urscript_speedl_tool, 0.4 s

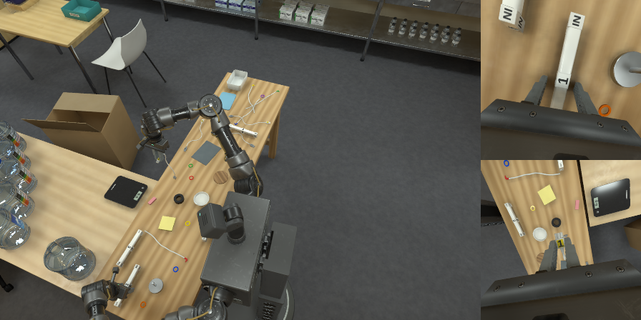R -433 1192 858, -7 99 -15, -92 0 40, 16. L -602 1544 344, 11 95 29, 94 0 -34, 52. Base. Camera 1563, -3 82 57, 100 4 0

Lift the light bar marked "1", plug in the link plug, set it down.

speedl(in_tool([0.000, 0.000, 0.000, 0.00, 0.00, 0.00]), a=5) # right
rq_move(254) # right
speedl(in_tool([-0.001, -0.001, 0.002, 0.00, 0.00, 0.00]), a=5) # left
rq_move(227) # left
set_base([0.000, 0.000, 0.000])
